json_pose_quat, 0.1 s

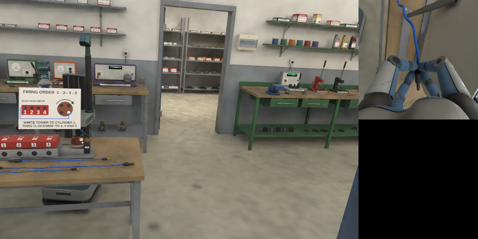R 409 -10 323, 52 28 -81, 83 -36 41, 14, tips 0 -14 153, 12 0 152, 0 19 155, -21 0 155. Base. Camera 2435 989 870, -95 1 -30, -1 100 7
{"arm": {"position": [0.409, -0.010, 0.323], "rotation": [0.045, 0.767, 0.562, 0.306], "gripper": 0.014, "thumb": [0.000, -0.014, 0.153], "index": [0.012, 0.000, 0.152], "middle": [0.000, 0.019, 0.155], "ring": [-0.021, 0.000, 0.155]}, "base": [0.000, 0.000, 0.000]}

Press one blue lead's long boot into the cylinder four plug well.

{"arm": {"position": [0.405, 0.008, 0.376], "rotation": [0.034, 0.735, 0.583, 0.343], "gripper": 0.000, "thumb": [0.000, 0.004, 0.142], "index": [-0.016, 0.000, 0.131], "middle": [0.000, -0.015, 0.131], "ring": [0.014, 0.000, 0.131]}}
